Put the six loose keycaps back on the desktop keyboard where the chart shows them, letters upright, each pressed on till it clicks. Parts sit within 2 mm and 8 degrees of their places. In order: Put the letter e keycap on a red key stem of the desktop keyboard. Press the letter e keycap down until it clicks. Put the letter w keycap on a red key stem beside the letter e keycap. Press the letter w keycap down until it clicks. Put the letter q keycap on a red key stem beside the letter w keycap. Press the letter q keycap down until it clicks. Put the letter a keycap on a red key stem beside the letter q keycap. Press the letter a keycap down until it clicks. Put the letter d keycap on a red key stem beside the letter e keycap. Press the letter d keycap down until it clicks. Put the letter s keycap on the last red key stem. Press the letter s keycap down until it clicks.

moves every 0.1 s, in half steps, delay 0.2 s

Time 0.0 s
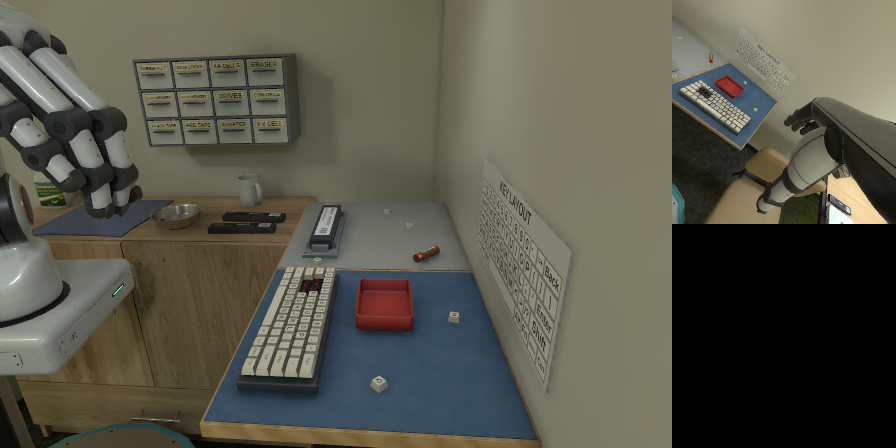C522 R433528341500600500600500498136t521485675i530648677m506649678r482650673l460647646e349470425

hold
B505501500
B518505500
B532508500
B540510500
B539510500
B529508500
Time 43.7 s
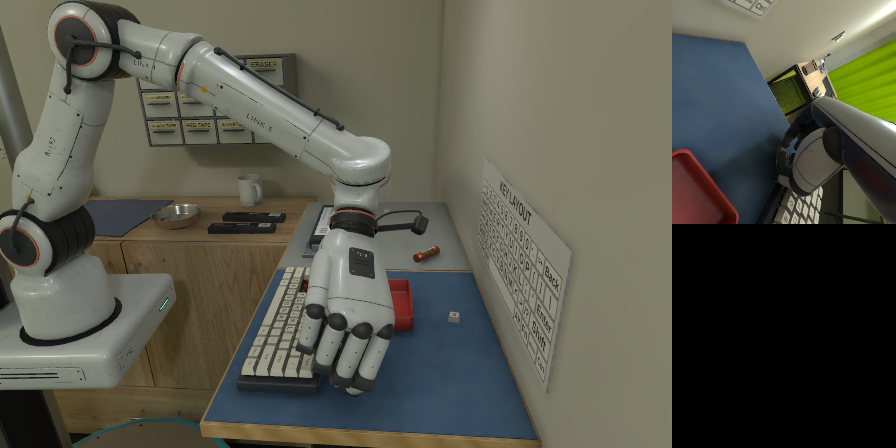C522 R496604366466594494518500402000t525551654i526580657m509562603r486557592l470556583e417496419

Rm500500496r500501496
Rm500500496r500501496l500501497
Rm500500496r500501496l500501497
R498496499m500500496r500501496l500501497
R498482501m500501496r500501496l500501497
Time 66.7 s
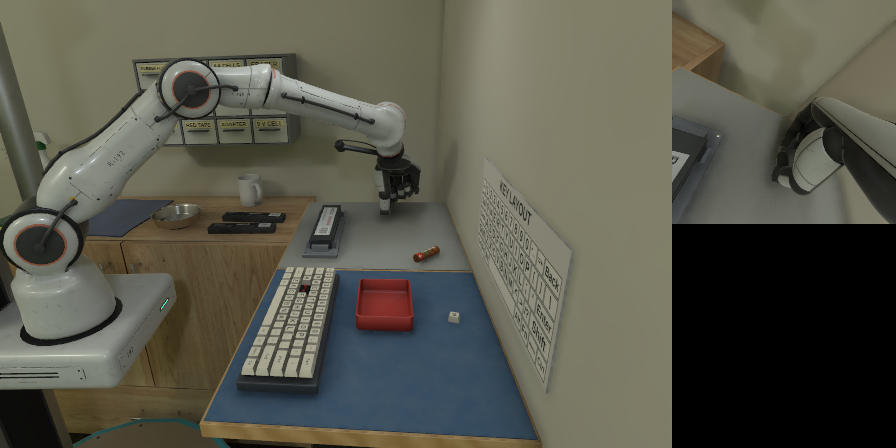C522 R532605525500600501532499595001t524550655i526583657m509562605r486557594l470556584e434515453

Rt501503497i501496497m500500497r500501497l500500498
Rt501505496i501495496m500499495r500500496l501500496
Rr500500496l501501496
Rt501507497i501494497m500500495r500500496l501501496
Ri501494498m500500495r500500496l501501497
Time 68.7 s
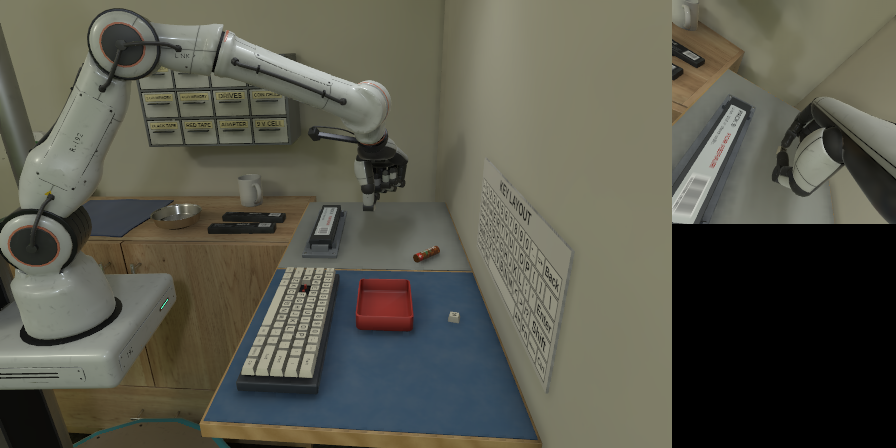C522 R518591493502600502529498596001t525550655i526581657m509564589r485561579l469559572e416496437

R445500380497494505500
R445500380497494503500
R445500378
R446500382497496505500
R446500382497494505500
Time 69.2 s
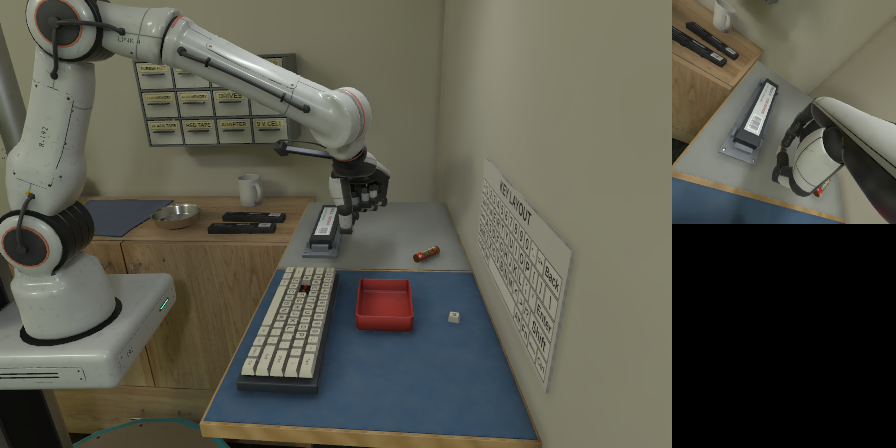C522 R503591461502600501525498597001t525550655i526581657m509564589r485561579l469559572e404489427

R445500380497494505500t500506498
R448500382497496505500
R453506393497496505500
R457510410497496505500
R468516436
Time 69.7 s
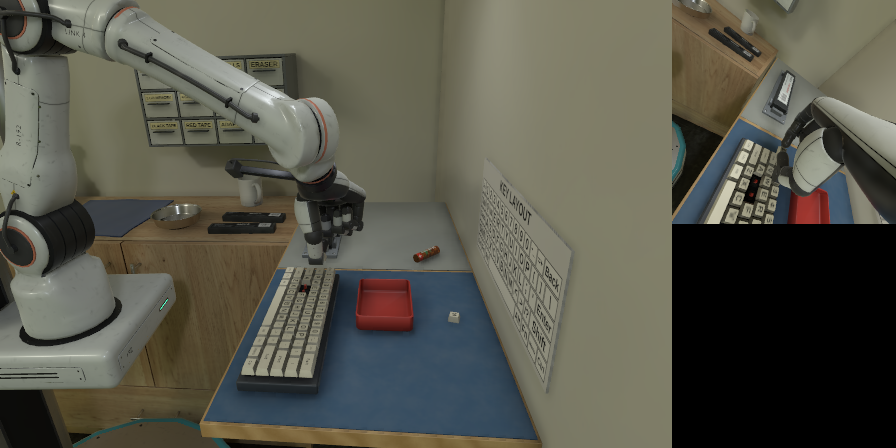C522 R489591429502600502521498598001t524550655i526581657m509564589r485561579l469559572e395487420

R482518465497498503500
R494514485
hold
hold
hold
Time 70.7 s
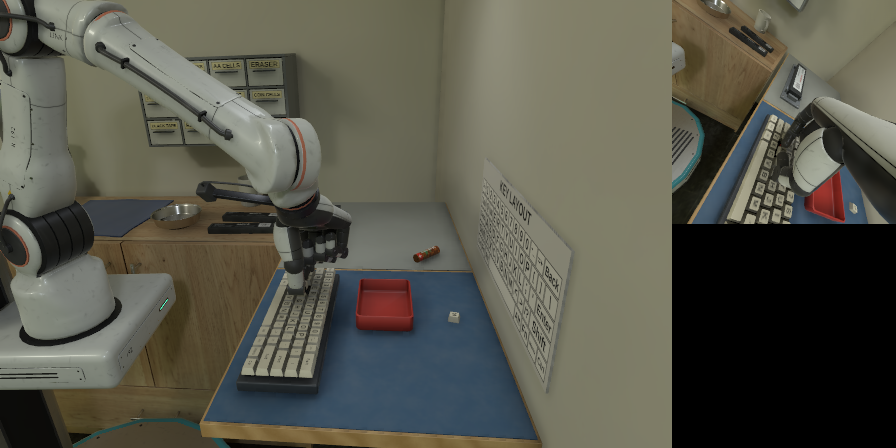C522 R483596415499600500519500598001t524550655i526581657m509564589r485561579l469559572e397487416

hold
hold
R499500498
R501500498
hold
R498498499
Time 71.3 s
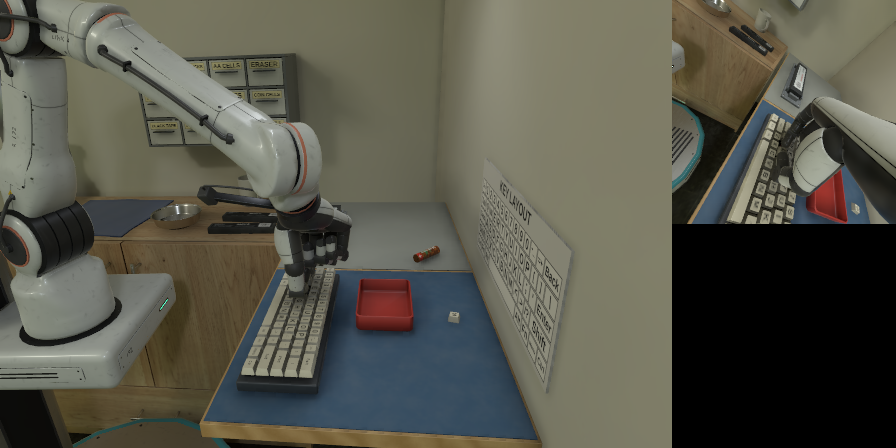C522 R483597415499600500519500598001t524550655i526581657m509564589r485561579l469559572e397487416

hold
hold
Rt501505498i501495497
Rt500502499i500498499
Rt500499500i500501500
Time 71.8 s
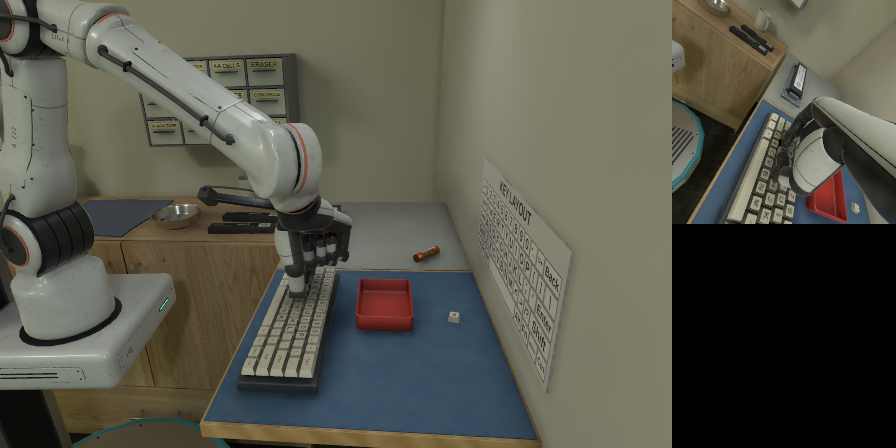C522 R483597414499600500519500598001t524550655i526581657m509564589r485561579l469559572e397488416

Ri500502500
Rt500497500i500503500
Rt500495500i499506500m500499506r500500504l501497503
Rt500497500m500498510r500498505l501496505
Rm500498511r500497510l501498508
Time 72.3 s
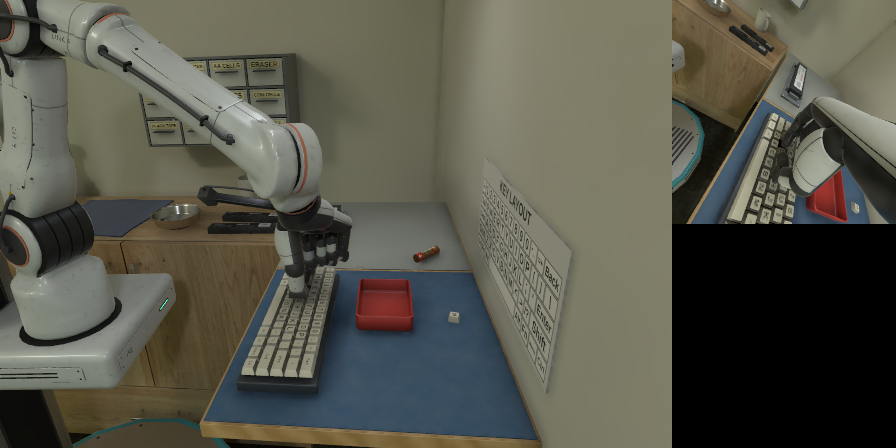C522 R483597414499600500519500598004t524548655i526583657m509564589r485561579l469559572e397488416

Rm500500508l501499506
Rm500499504r500500505l501499504
Rm499500503r500500503l500500502
Rm499501503r500500503l500500503
hold
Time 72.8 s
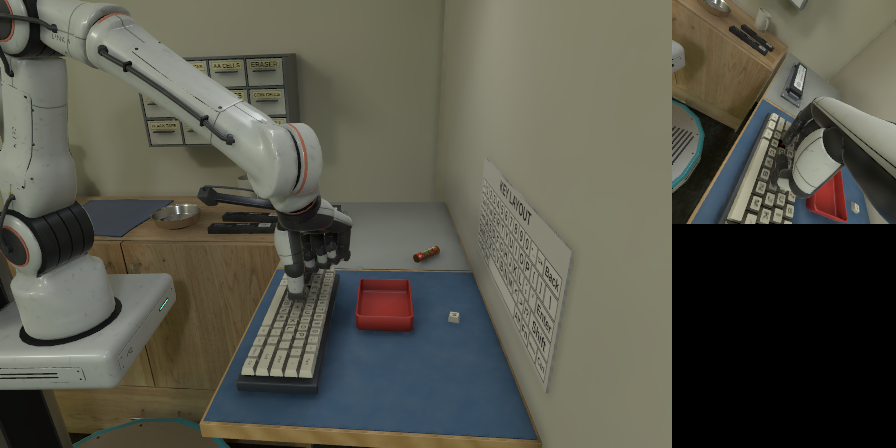C522 R483597414499600500519500598008t524545655i525588657m509561603r486558590l470555581e397488416

R499498498r500500502l501500502
R498492494495500503500m500500501
R497488488491500506500
R497490480489500507500
R495498472489500507500
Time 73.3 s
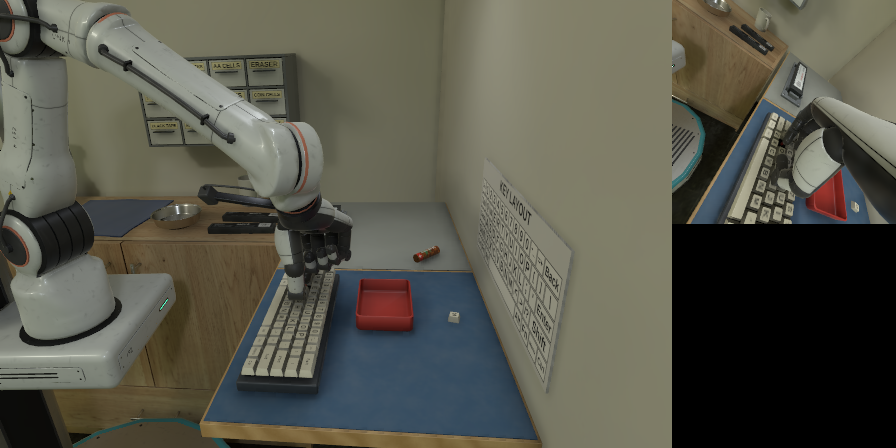C522 R483597414498600498519502598009t524545655i525589657m509562605r486558594l470555585e397488416

R495504481
R497508495
R498512501
R498516501
R498518499
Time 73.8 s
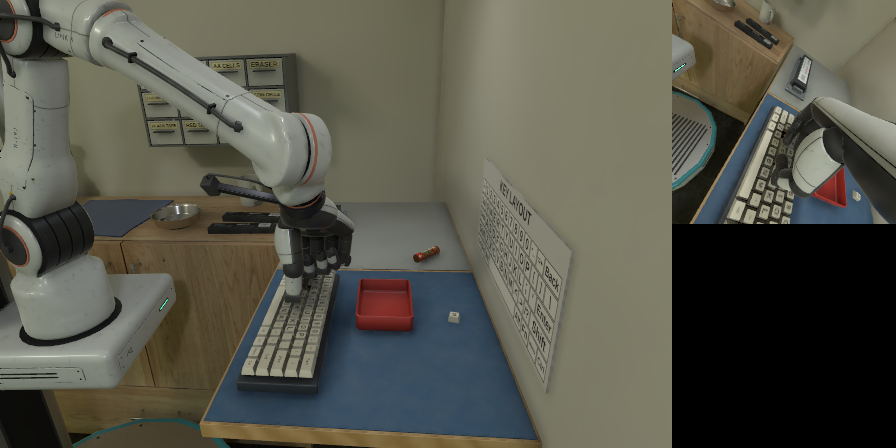C522 R482596409494599492519509598008t524545655i525589657m509561605r486558594l470555585e398488416

R499520496
hold
Ri499501504
hold
Ri499502505
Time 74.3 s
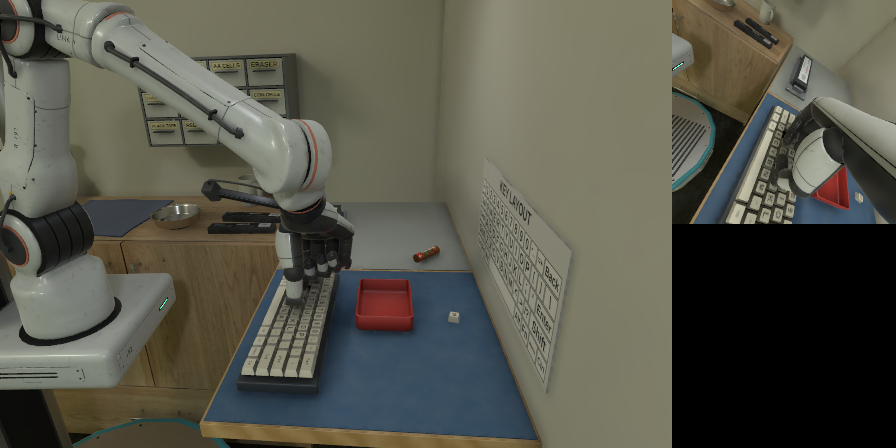C522 R482598410494600493519508598007t524545655i526586654m509561605r486558594l470555585e399488415

R497514495t501501499
R497498495
R504484493i498503505
R537476490497500495500i499503503
R572476489498502486500i500500499
R594486487499502471500i500499497
R605496484499500457500i500498497
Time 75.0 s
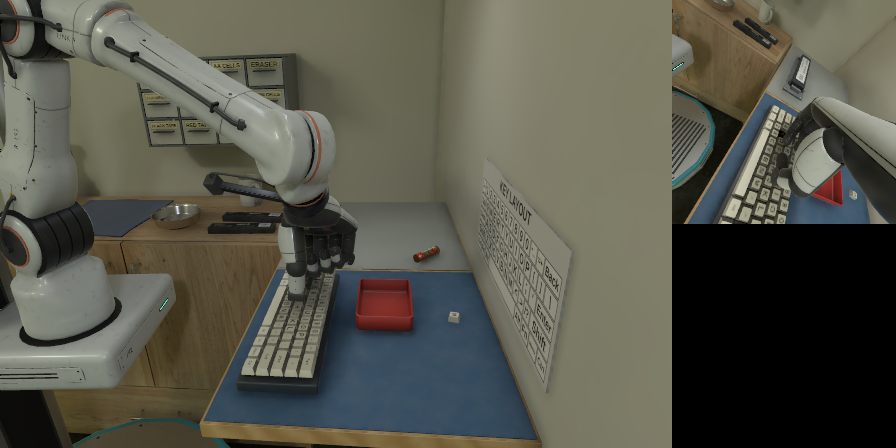C522 R486595408495600492519509598008t525547654i524589660m509562605r486558594l470555585e400489415

R605498484499500449500t499499501
R607500482499502449500
R609500481497502459500
R607502484499502473500
R602504485500502484500
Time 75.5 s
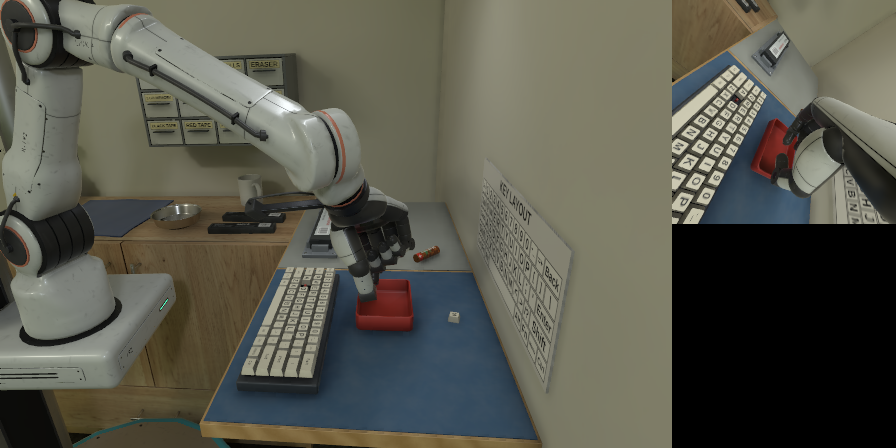C522 R516593404530595491522502597008t524546655i525588657m509562606r486558594l470555585e406492412

R584506488
R558510493498502494500
R528514497499502496500
R510508499
R502502499
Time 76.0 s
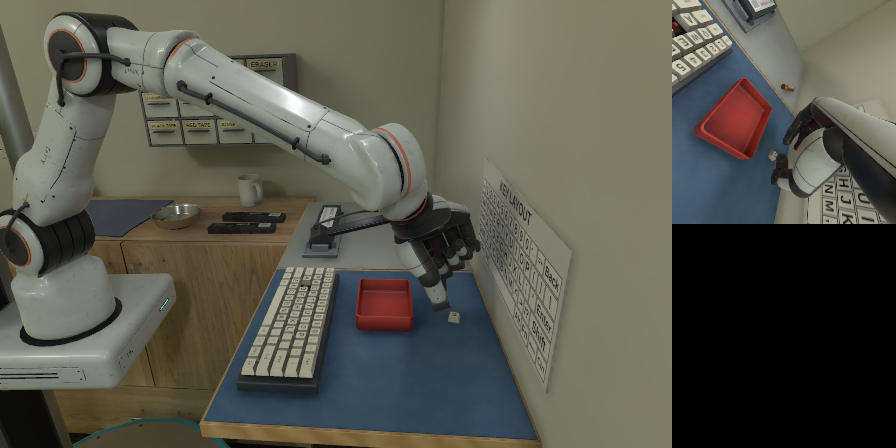C522 R541595400539591490524500597008t524546655i525588657m509562606r486558594l470555585e421501408

hold
hold
hold
R505508503
R511520503502502499500
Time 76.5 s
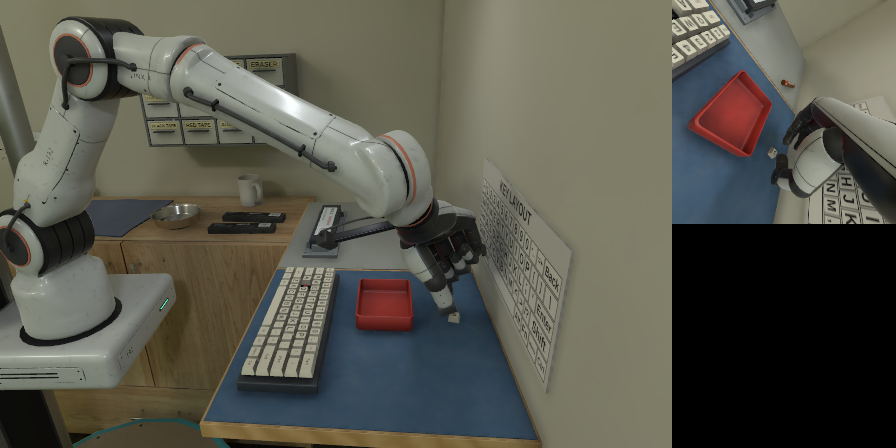C522 R543597400541591490525500597008t524546655i525588657m509562606r486558594l470555585e422502407

R513528503
R509526502499502498500i501500500
R502520501
R498514501
Ri499500500
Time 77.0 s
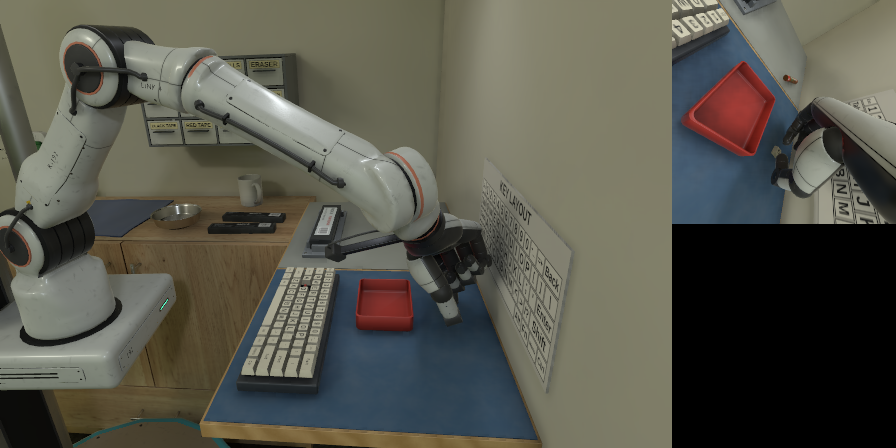C522 R545602400541591489526500597008t524546655i525588657m509562606r486558594l470555585e425504407

hold
R498498501
hold
hold
hold
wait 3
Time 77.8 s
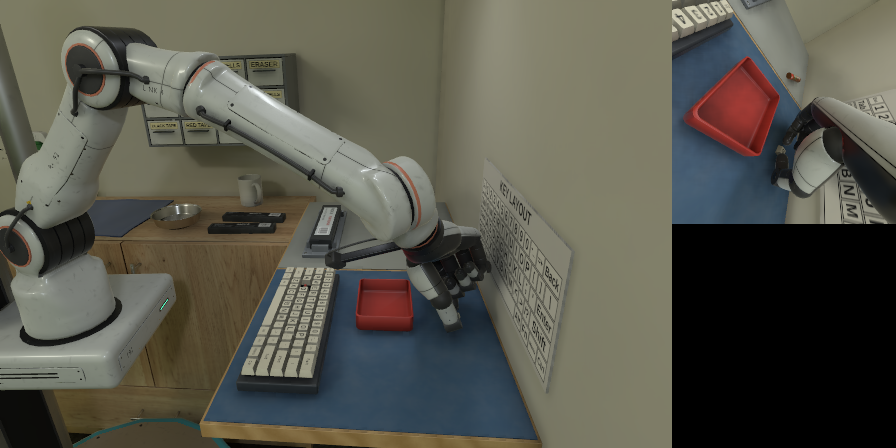C522 R545604400541591489526500597008t524546655i525588657m509562606r486558594l470555585e426505407

Rt500505500i500495500
hold
Ri501494500
Rt500503500i501494500
Ri501494500
Rt500498499i500497499
Rt501501498i500498498m500500499r500500499l500500499
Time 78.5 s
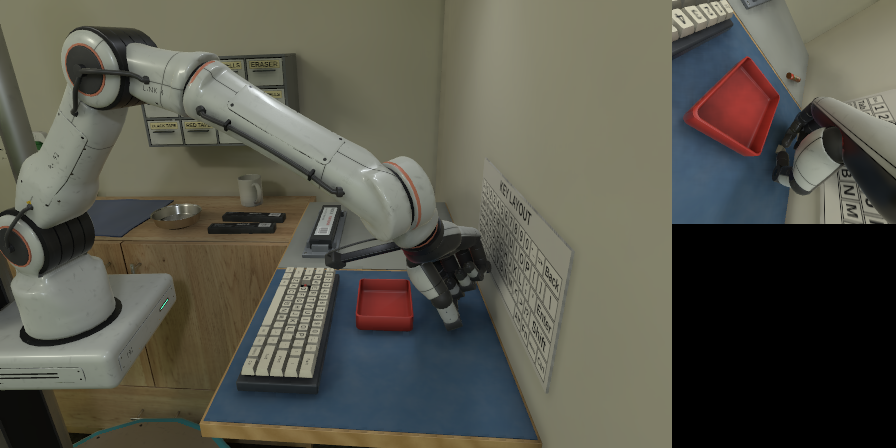C522 R545604400541591489526500597000t524551655i526581658m509561605r486558594l470555585e426505407

Rt501504497i500496497m500500496r500500496l500501497
Rt501506497i501495497m500500495l501501496
Rt501506498m500500495r500500496l501501496
Rm500500495r500500496l501501496
Rm500500496r500500496
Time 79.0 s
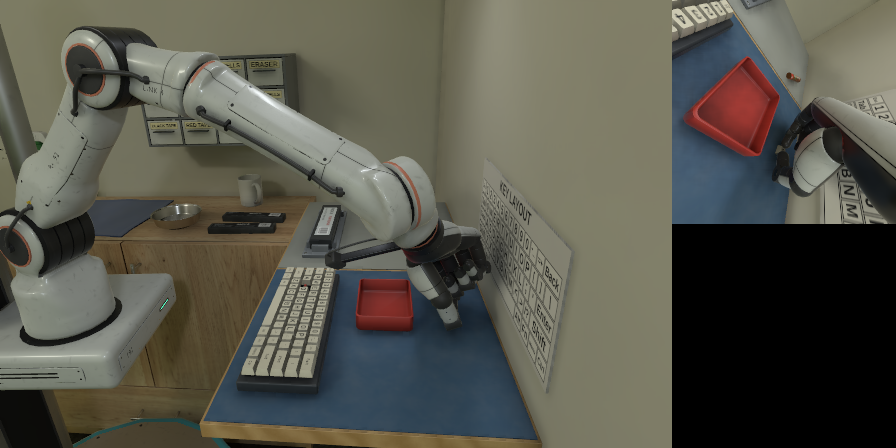C522 R545604400541591489526500597000t524550654i526580657m509562601r486558590l470556581e426505407

Rt501506498m500500496r500501496l501501497
Rm500500496r500501496l500501497
Rm500500496r500501496l500501497
R499486502500502500500m500500496r500501496l500501497
R497464503500506500500
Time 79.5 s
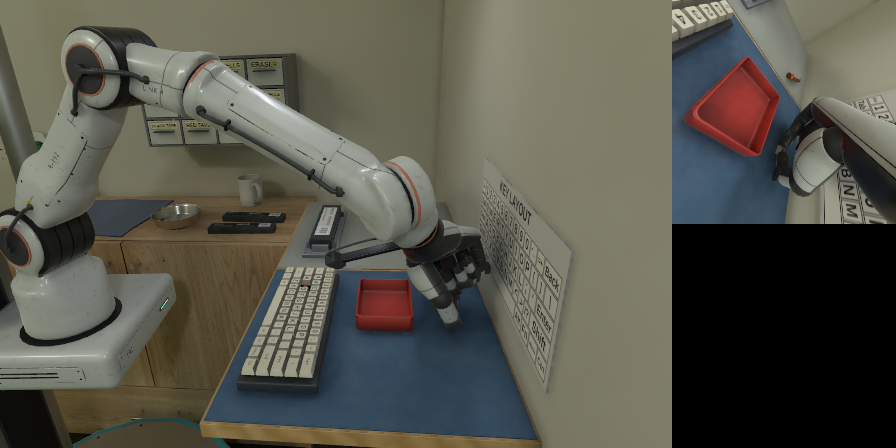C522 R545604400541591489526500597000t524550654i526580657m509562594r486558584l470558576e426505407

R489450505500520500500m500502498r499502497l500501498
R478448512500542500500
R474460517500554500500
R473470515499556498500
R476482513499550498500
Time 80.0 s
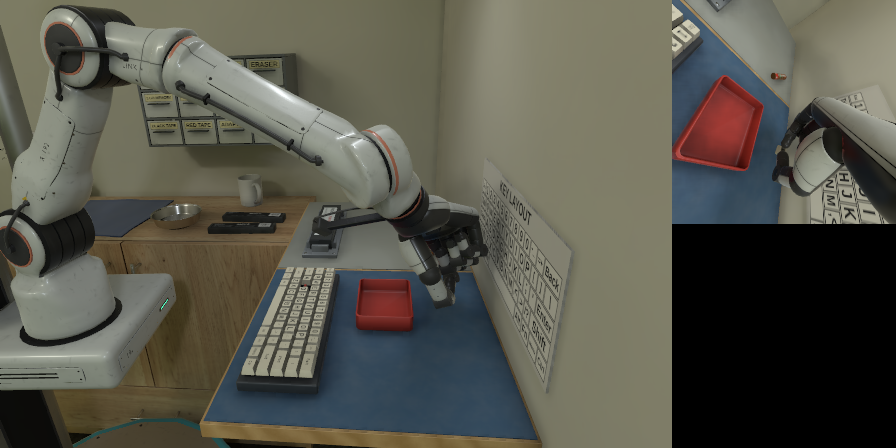C522 R542595402537591481547500588000t524550655i526580657m509563590r485560580l469559572e418498411

R480488511499544498500
R484492509498536501500
R486494508498532501500
R488494507498526499500
R487494506498524499500
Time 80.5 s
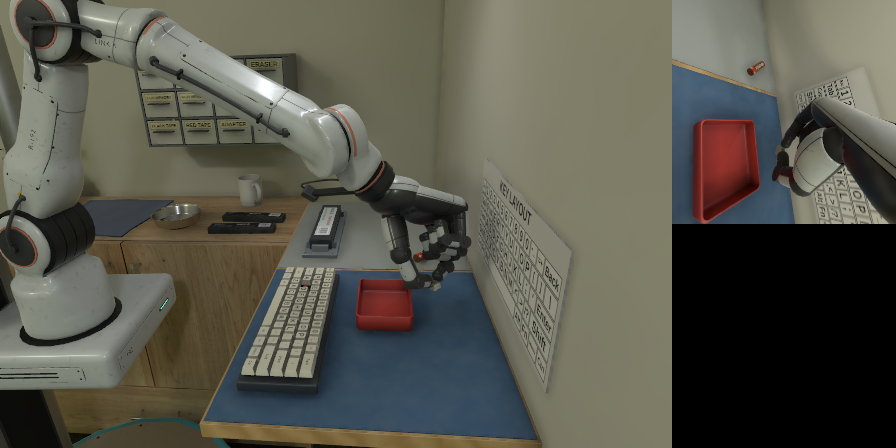C522 R537591404526591467579500561000t524550655i526580657m509564590r485560580l469560572e405490419

R489496505500522500500
R491496505500520500500
R491498505498518501500
R491496505498516501500
R490498503500518500500
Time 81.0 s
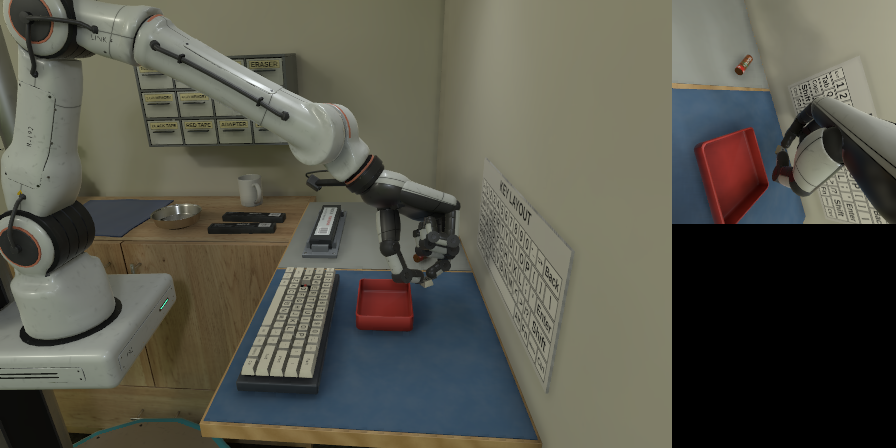C522 R534591405518591462590500543000t524550655i526580657m509564590r485560580l469560572e401488423

R490498503500518500500
R491498505500520500500
R491496505498522501500
R489498505498526501500
R487498506500530500500
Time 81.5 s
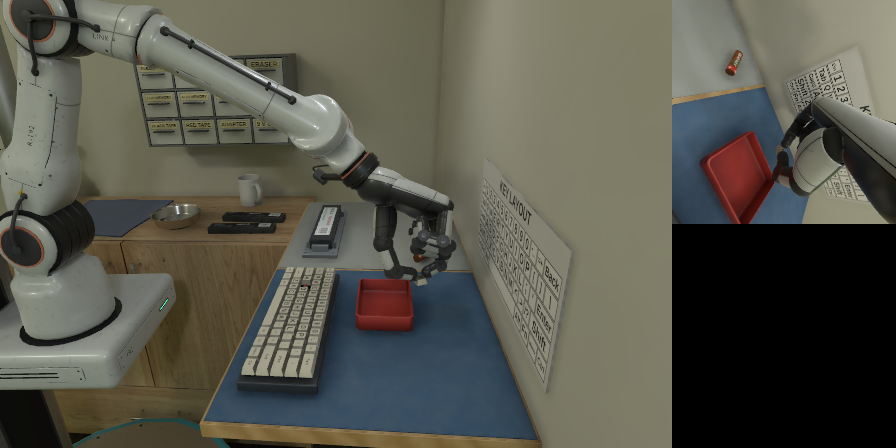C522 R531591406511591460597500526000t524550655i526580657m509564590r485560580l469560572e400488425

R483498507500538500500
R479496508498548501500
R477496508498558501500
R475498509498564501500
R472500510498570501500
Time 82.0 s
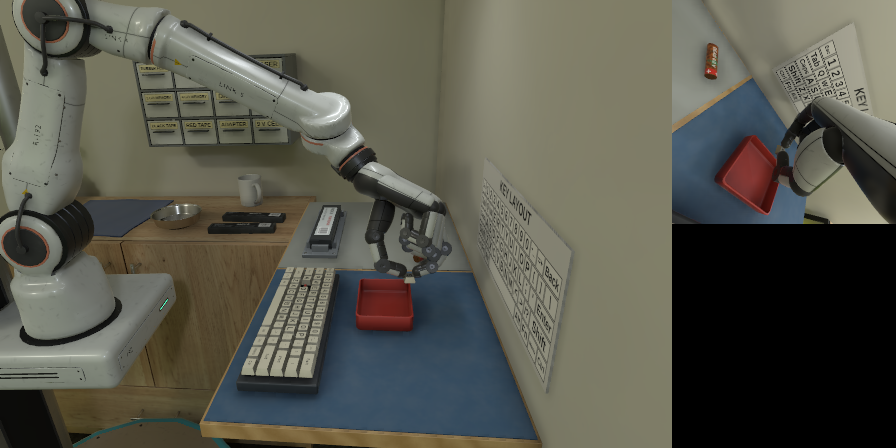C522 R526590407496591459600500490000t524550655i526580657m509564590r485560580l469560572e401488428

R469500508499570502500
R469500508499570502500
R469502508499568502500t501507497i501494498m500501499r500501499
R469502506499568504500
R467502507502570506500
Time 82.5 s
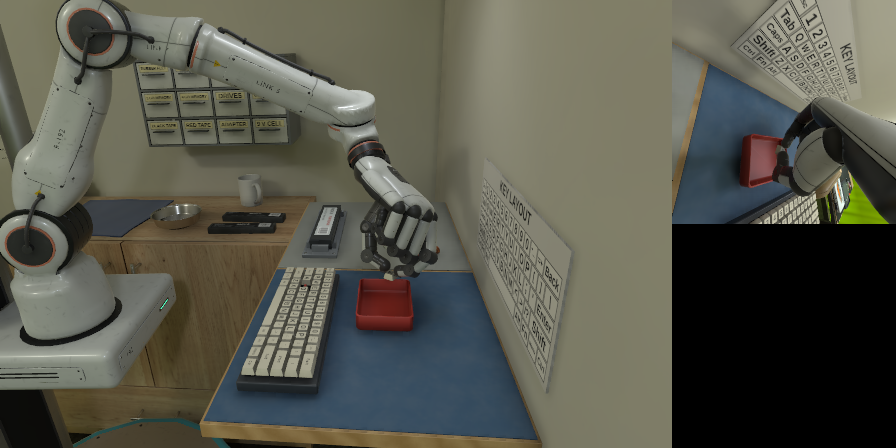C522 R518590410473591469573499432000t524550655i526580657m509564590r485560580l469560572e411493433

R466502505502570506500
R466502505501568504500
R466502505501568504500
R462502506502570506500
R462502504502570506500
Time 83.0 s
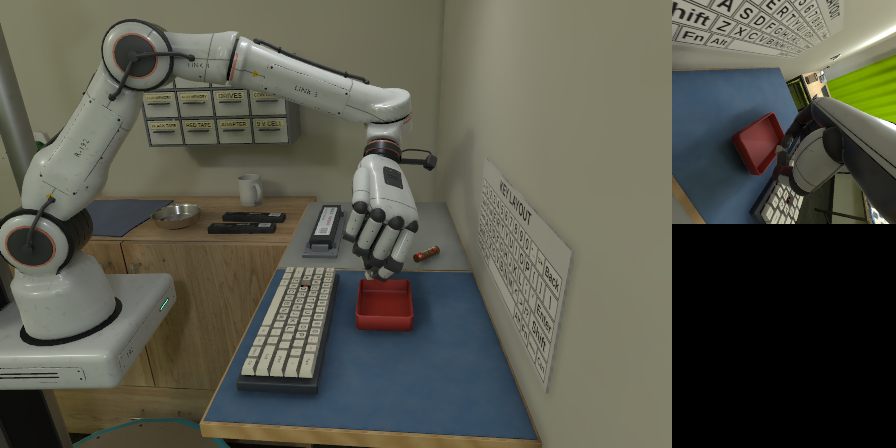C522 R509590413461592492518499402000t524551654i526580657m509565589r486561579l469559572e424501435

R462502504503568503500
R462502504503568503500
R460502505505568505500
R460502505505568503500
R460502505505568503500
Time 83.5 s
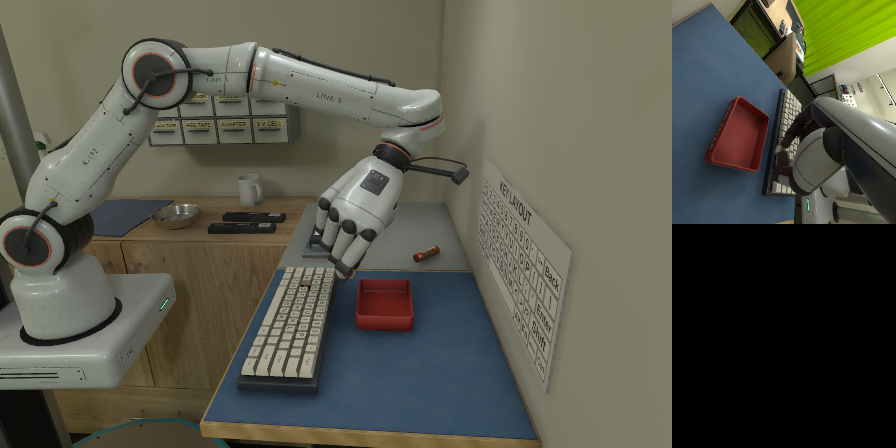C522 R500590415464592518454499411000t524551654i526580657m509565589r486561579l469559572e433508431

R458502507505568503500
R459504509505568503500
R457502509505568503500
R459502509504564501500
R463502508504558501500
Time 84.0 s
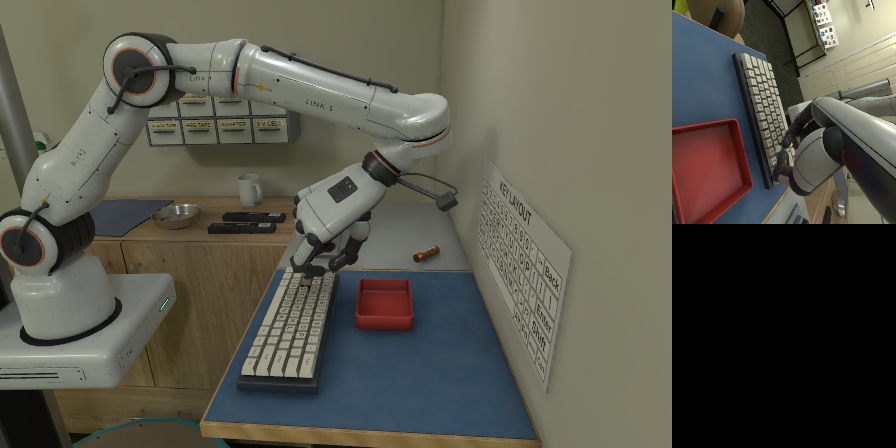C522 R491591418483591537410500457000t524551654i526580658m509565589r486561579l469559572e431506422

R465504509504554501500
R473508507504544501500
R481510505504530499500
R490510503502516499500
hold
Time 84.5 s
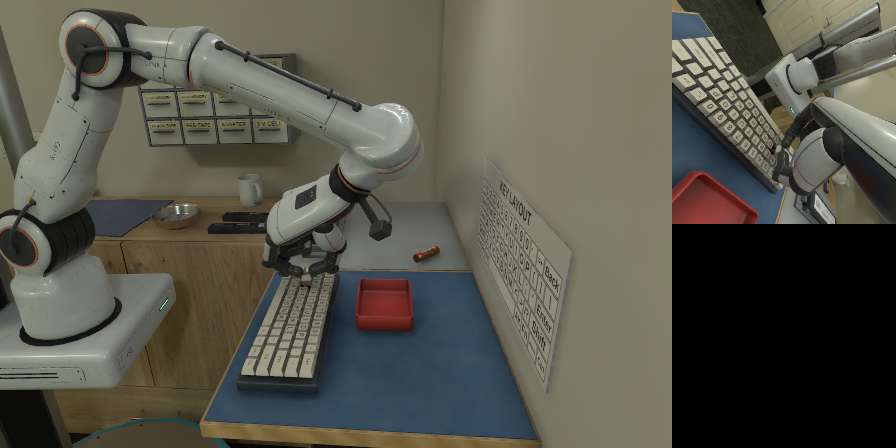C522 R483593420502591542400500505000t524551654i526580658m509565589r486561579l469559572e421499417

hold
hold
hold
R498502499502496499500
R496508499
R498510499
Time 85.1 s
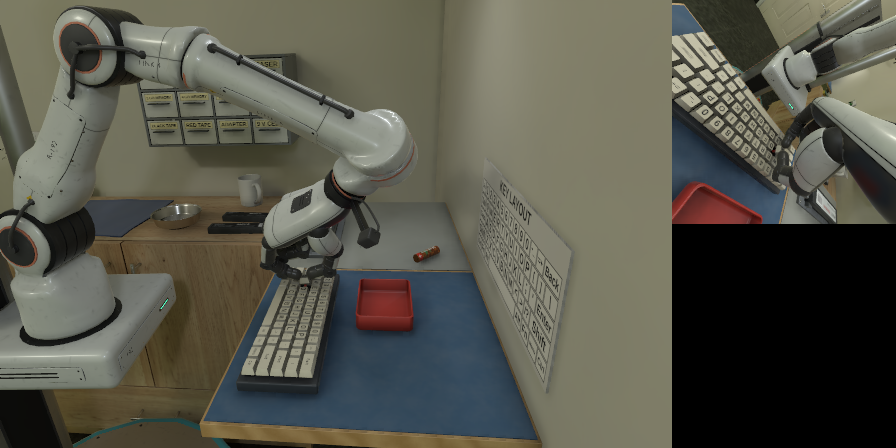C522 R483594421504591542400500509000t524551654i526580658m509565589r486561579l469559572e419498416

R498506499500498500500
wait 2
R498498501
R498496501
Rt500506498i501493496
hold
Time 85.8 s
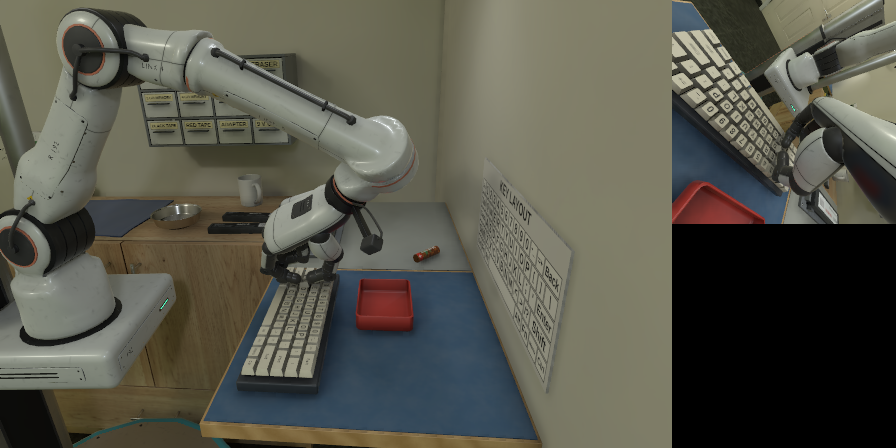C522 R482596420503590543400500507000t524551654i526580658m509565589r486561579l469559572e420499416

R500498500
hold
hold
hold
Rt500503498i500497498
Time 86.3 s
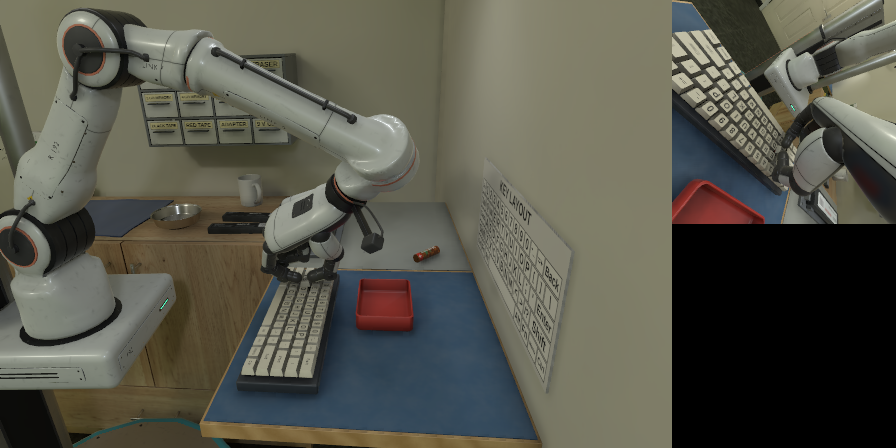C522 R483596420503590543400500507000t524551655i526580657m509565589r486561579l469559572e421499416

Rt500500499i500499500
Rt500499500i500501500
Rt500498500i500502500
Rt500496501i499505500m500499502r500499502l500499502
Rt500495500i499507500m500499508
Rt500497500m500499508r500497508l501497507
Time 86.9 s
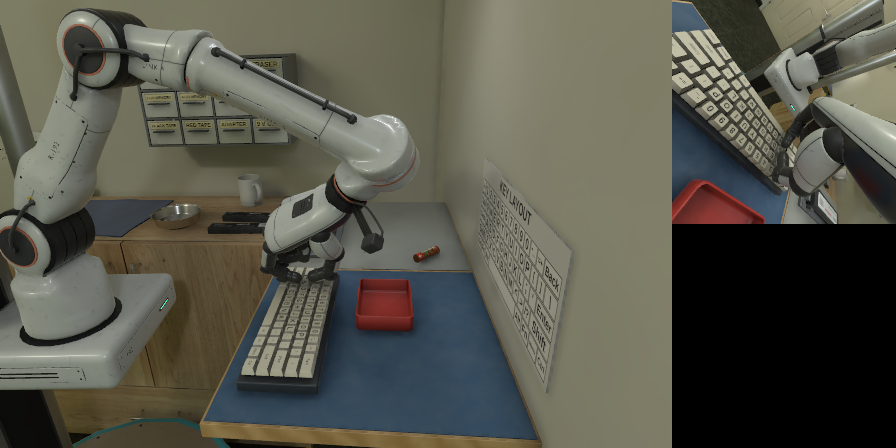C522 R483596420503590543400500507002t524549655i526581657m509564589r486561579l469559572e420499416

Rm500500509r500498506l501499504
Rm500500504l501498507
Rm500500503r500500503l501499506
Rm500500503
Rr500500503
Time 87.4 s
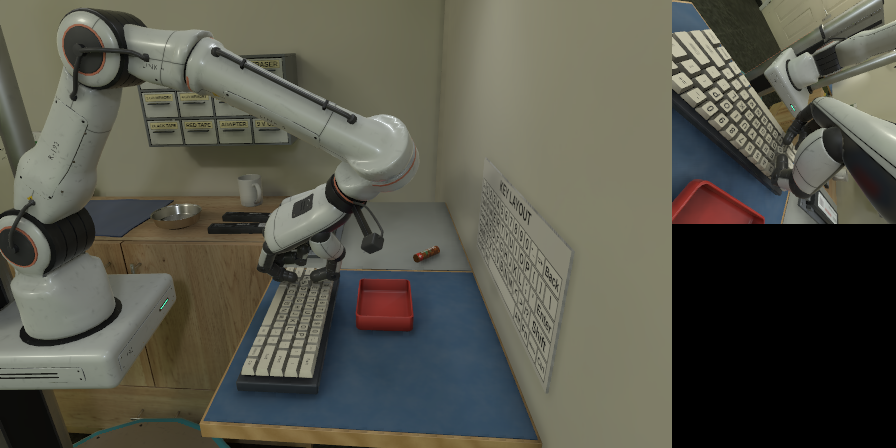C522 R483596420503590543400500507009t524545655i525588657m509563600r486558587l469556580e420499416

Rm500500503r500500503l501500501
Rr500500503
Rm500500502r500500503
R498494501496500499500m500499502r500499502
R497486503489498497500
R499482504478494496500
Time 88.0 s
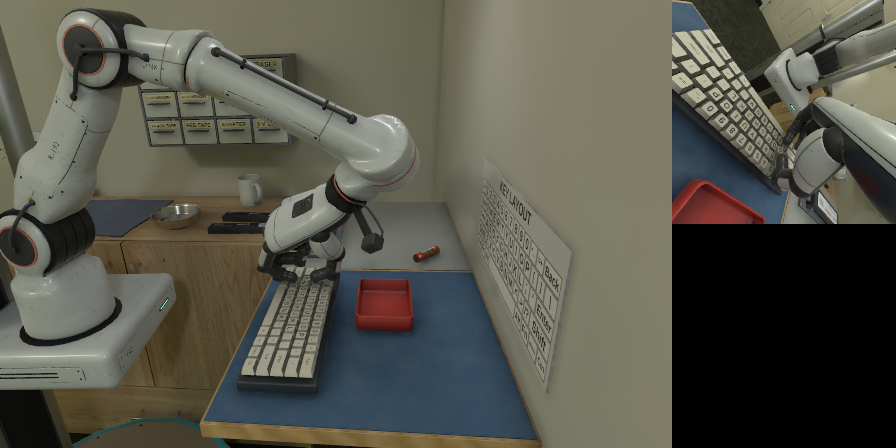C522 R483596420503591542400500507008t524545655i525588657m509562604r486558593l470556584e420499416

R503486505469492494500
R510492508465490493500
R515500508463490493500
R517502508463490493500
R517504508463490493500
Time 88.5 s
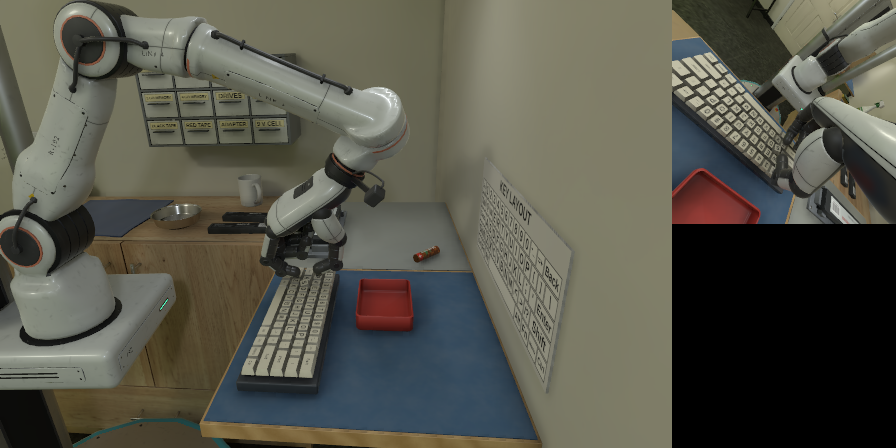C522 R484593420506598519400506500008t524545655i525588657m509562605r486557594l470556584e417496422

R512504505471492493500
R504504501
R498504499498504499500
R497504497502512499500
R499502496502516499500
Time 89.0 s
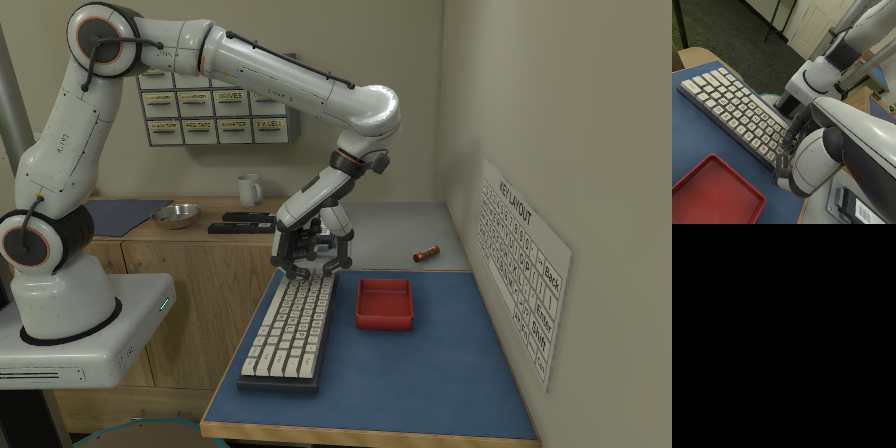C522 R488595420510599495401509492008t524545655i525588657m509562605r486557594l470556584e417496428

R501502496500516500500
R501502496500516500500
R501502496502518499500
R501504496502518499500
R501506496500516500500i500500499
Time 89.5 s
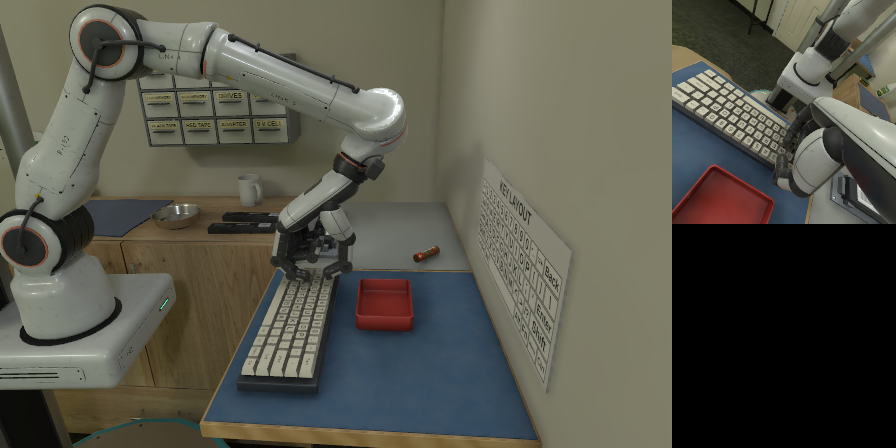C522 R488596420508599494401509507008t524545655i525588657m509562605r486557594l470556584e419497427

R501502498499512498500
R499496498
R489492499505502503500i500499501
R470494498512500513500
R468498498512500515500
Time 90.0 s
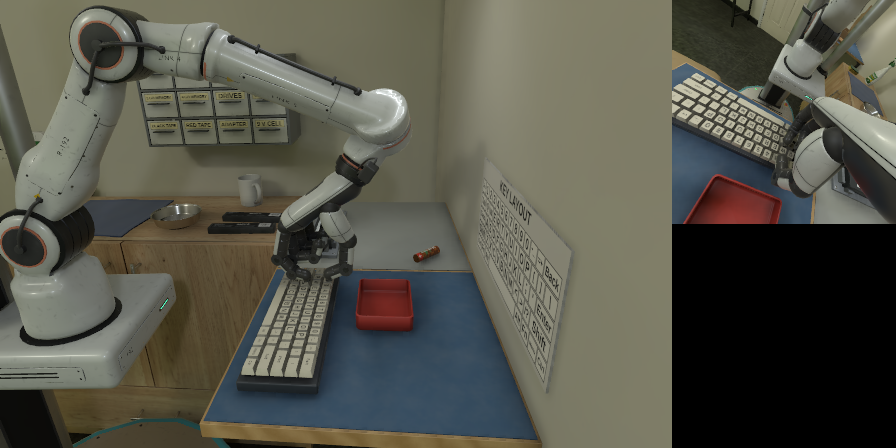C522 R488596419508599493402509517008t524545655i525588656m509562605r486557594l470556584e419497426

hold
R494500500
hold
hold
hold
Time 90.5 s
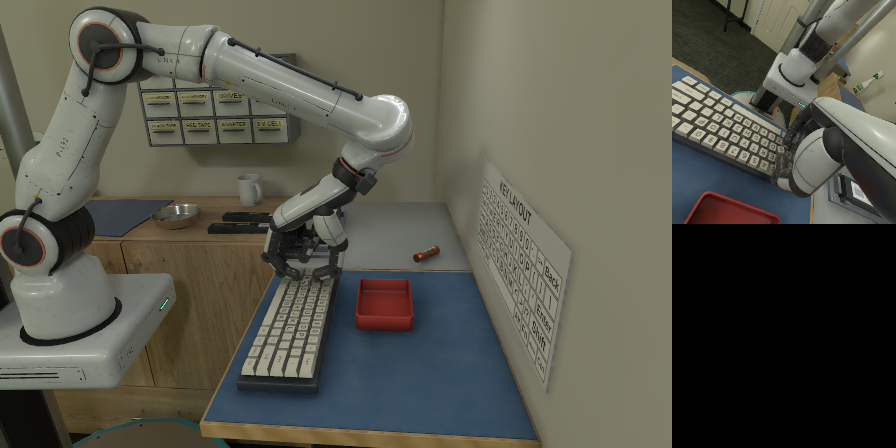C522 R484595419500600500402500518008t524545655i525588657m509562605r486557594l470556584e420498424

hold
R497500497
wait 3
R494500502
R492500502502500499500
R492502502
